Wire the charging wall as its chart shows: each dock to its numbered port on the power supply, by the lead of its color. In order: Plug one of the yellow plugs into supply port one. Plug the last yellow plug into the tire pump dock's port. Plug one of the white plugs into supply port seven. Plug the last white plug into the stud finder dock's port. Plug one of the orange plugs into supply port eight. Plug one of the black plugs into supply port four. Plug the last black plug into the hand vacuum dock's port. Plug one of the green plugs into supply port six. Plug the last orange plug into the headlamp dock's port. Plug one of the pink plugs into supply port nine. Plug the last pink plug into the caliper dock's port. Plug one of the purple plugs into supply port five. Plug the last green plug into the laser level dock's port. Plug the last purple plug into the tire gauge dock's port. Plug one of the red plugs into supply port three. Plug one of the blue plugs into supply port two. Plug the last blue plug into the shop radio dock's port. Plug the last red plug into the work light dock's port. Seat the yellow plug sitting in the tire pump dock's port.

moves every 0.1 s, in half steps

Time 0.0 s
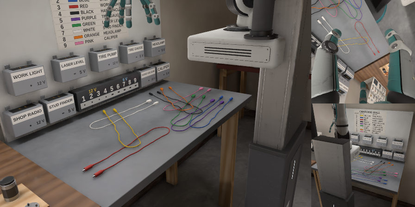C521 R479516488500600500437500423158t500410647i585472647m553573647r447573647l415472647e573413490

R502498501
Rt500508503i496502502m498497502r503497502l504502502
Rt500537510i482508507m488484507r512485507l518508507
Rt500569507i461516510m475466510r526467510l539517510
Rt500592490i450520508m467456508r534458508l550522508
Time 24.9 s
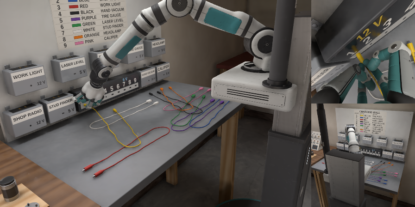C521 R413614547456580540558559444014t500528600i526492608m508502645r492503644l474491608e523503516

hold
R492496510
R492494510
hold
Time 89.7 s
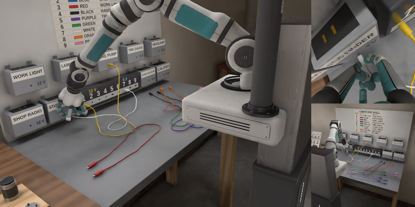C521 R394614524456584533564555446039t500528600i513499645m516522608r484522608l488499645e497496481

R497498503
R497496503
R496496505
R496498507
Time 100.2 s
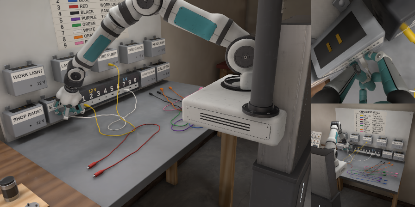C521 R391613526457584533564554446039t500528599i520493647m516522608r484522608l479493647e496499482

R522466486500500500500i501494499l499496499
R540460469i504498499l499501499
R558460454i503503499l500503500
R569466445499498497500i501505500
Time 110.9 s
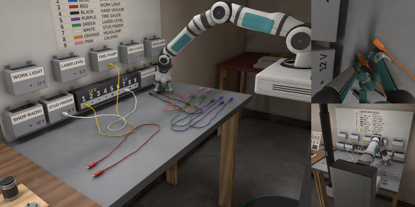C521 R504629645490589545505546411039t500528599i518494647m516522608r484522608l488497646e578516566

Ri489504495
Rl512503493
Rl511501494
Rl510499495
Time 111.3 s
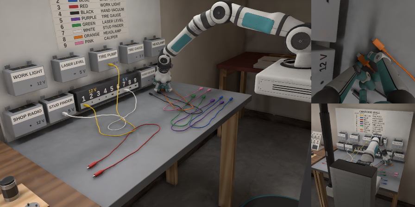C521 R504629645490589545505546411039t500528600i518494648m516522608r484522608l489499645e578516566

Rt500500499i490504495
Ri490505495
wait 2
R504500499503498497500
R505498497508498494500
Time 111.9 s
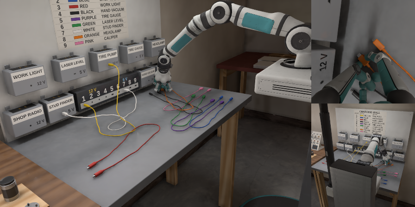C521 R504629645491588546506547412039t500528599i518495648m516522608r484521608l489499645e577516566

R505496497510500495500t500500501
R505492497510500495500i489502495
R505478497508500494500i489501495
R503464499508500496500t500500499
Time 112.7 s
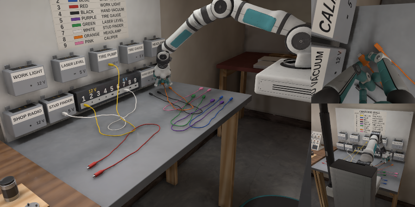C521 R504619645495584554509554416039t500528599i518496648m516522608r484522608l489499645e578510562

hold
hold
R503520499
R503540499499500502500
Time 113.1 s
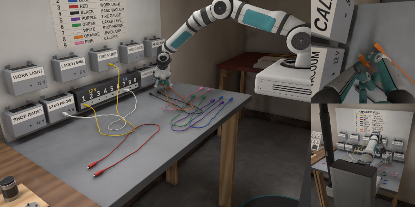C521 R504622644495584554508554416039t500528599i518496648m516522608r484522608l489499645e577511562

R503544499
R502532501
R502516501
hold
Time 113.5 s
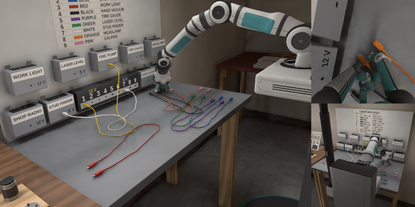C521 R504628645494584554508554416038t500528599i518496648m516522608r484521607l489499645e576515563

R504502499t500500501
hold
Ri503499500r500501500l494498500
Ri505499500
Ri506498500
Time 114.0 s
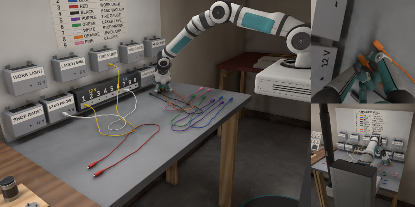C521 R504628645494584553508554416038t500528600i520495647m516522608r484521606l486497645e576515563

Rt500500499i504499500r500500501l494498500
Ri499500500l494498500
Rt500499500l494498500
Rt500500501i497501500
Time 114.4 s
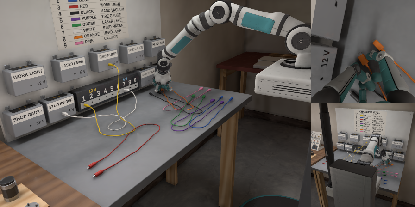C521 R504628644494584553508554416038t500528599i523494648m516522608r484520606l481496644e576515563

hold
hold
hold
R509488491503494499500
R513474479503490499500
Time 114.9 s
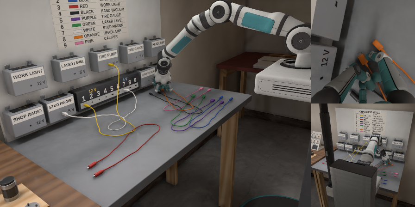C521 R505627644494584554510554416038t500528600i520495647m516522608r484520607l478495645e576514563

R513468479502490501500t500500499
R512474483500492500500i500499500l501499501
R508486490
R504492495500498500500i501498499l501499501
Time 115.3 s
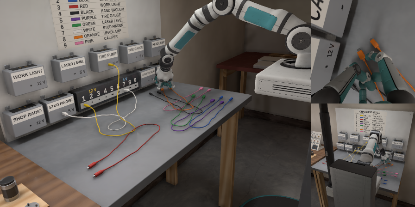C521 R507622640491584554515555418038t500528599i520494647m516522608r484521607l478494645e579506561

Rt500500501l501499501
hold
hold
R498506512500502500500
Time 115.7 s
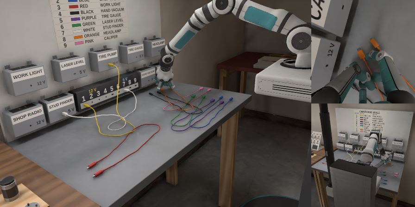C521 R507622640490584554515555418038t500528600i521493646m516522608r484521607l479493646e579506561

R493516521500504500500
R492524523t500500499
R496524518500502500500
R501522509500502500500
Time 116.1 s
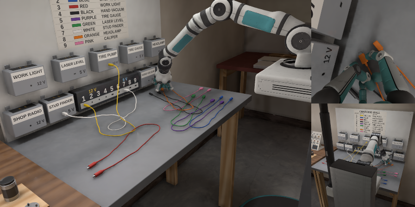C521 R505627644492584554513555417038t500528600i521493646m516522608r484521607l479493646e577513563

R501516503
R502510501t500500501
hold
Rr499502502
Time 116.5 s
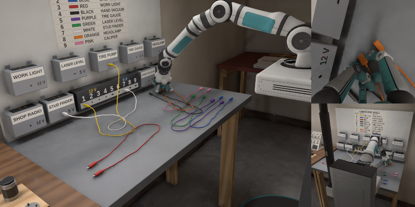C521 R504628644491584553513554417037t500528600i521493646m516522608r485519605l479493646e577515564

hold
hold
R504508501498502499500t500499500
R504506501496502499500
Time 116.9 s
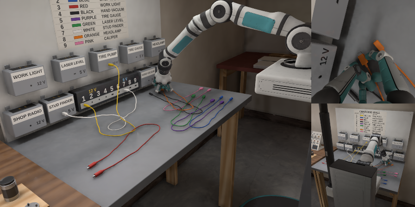C521 R504629644491585552512553416037t500528599i521493646m516522608r485519605l479493646e577515564

R504506501496500499500
R504504501496500499500t500500501
R504504501494500498500
R502502501494500498500
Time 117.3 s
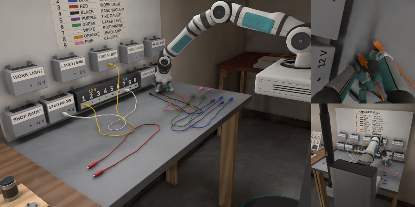C521 R504629645491587548513548413037t500528600i521493646m516522608r485520605l479493646e577515565

R502502501494500500500
R503500499494502500500
R504500499
R504500499500500500500t500500499
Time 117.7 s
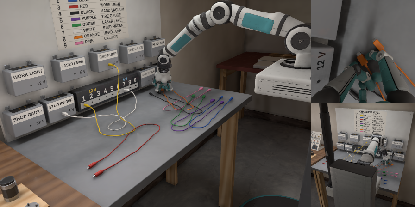C521 R504629645492589544512545411038t500528600i521493646m516522608r484520606l479493646e578516566

hold
hold
Rt500500501
Rt500500501i494502500l506502500
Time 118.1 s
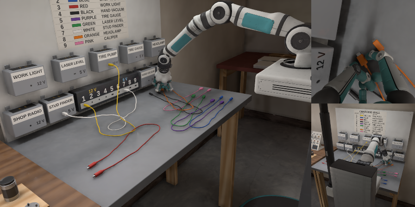C521 R504629645492589544512545411038t500528599i521493646m516522608r484520606l479493646e578516566

Rl507502499
Ri493502499l507502499
Ri493503498l509503497
Ri492504498l509503497
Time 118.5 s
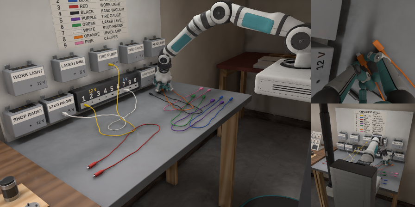C521 R505629645492589544512545411038t500528600i517494647m516522608r484520607l485495646e578516566

Rt500500499i493504498l509503496
Rl509503496
Rl509502496
R502502501t500500501l509501496
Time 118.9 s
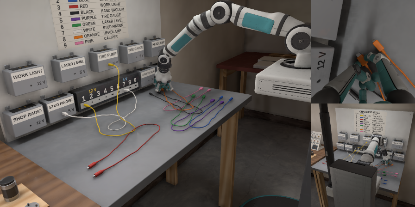C521 R505629645492589544513545412038t500528599i516495648m516522608r484521607l486497646e578516566

Rl509500496
hold
hold
Ri493502499l509502497
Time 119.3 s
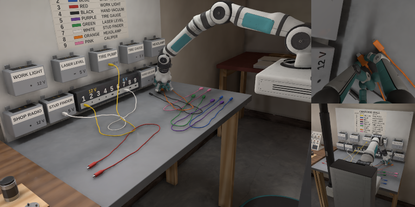C521 R504629645492589544513545412038t500528601i516495648m516522608r484521607l487497646e578516566

Ri487504493l513503493
Rt500500499
Rl513502492
hold
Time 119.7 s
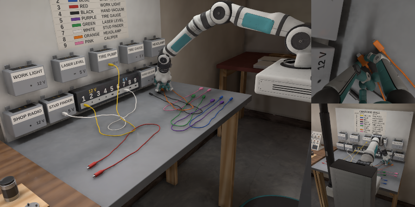C521 R504629645492589544513545412038t500528600i516496648m516522608r484521607l487498646e578516566

Ri488503493l512501493
hold
R503502499l512500493
Ri488504494
hold
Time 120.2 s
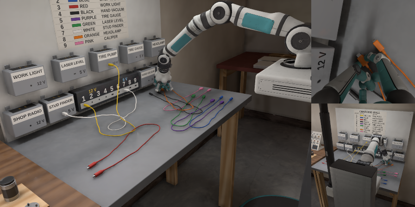C521 R504629645492589544513545412038t500528600i516495647m516522608r484521607l487498646e578516566

hold
R503500499504500499500
R503496497508500501500
R503494497510500501500
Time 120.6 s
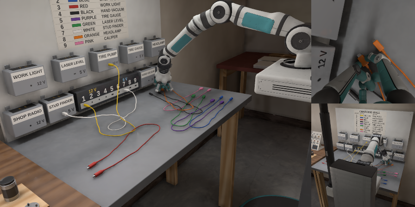C521 R504629645492588547513548413038t500528599i517497648m516522608r484521607l488498645e577515565

R503490499513500500500i487502494
R503476499511500499500l511500494
R503460499506500500500
R503454499504500501500i487502493
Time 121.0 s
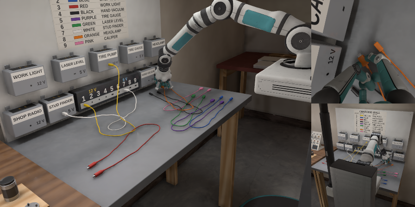C521 R505624644492584553513554417038t500528600i517497648m516522608r484521607l488498645e578511563

R503460499
R504476501
hold
hold
hold
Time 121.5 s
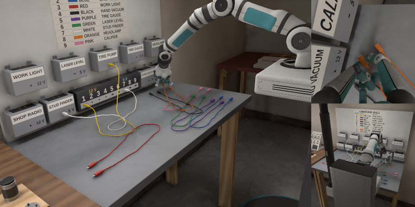C521 R505619644492584554513554417038t500528599i517498647m516522608r484521607l488498645e579508562

R504476482498496499500
R507454466499490497500
R508432450499482497500
R510424440496478499500
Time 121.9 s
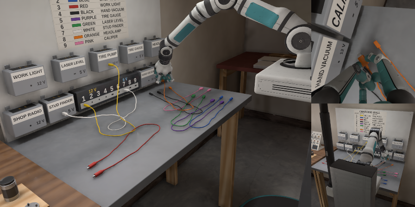C521 R505610638489585552520553418038t500528600i517498647m516522608r484521607l488498645e582498558

R506420430496476499500
R498428423498474499500
R488442416498470499500
R477456410498466499500
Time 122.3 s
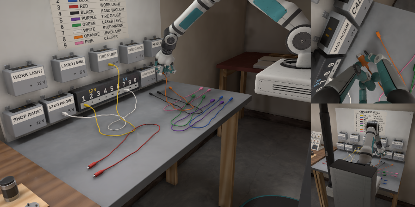C521 R504595621479585548536552423038t500528599i517498647m516522608r484521607l488498645e589482548

R467476409499466497500
R458494410499466497500
R449510418499468497500
R444522428499470497500
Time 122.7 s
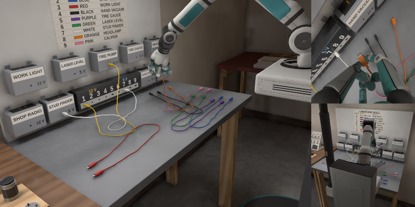C521 R494593601469586541556551435038t500528599i517498647m516522608r484521607l488498645e589479541

R437536456498476499500
R433546486500482500500
R440552516
R448552535
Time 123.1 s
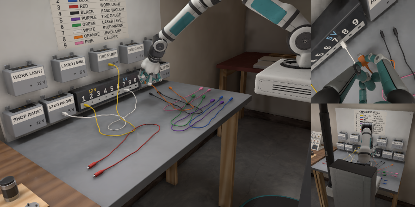C521 R481602595465586536565550443038t500528600i517498647m516522608r484521607l488498645e579490542

R452546543
R456538544
R464526539501498503500
R472514528
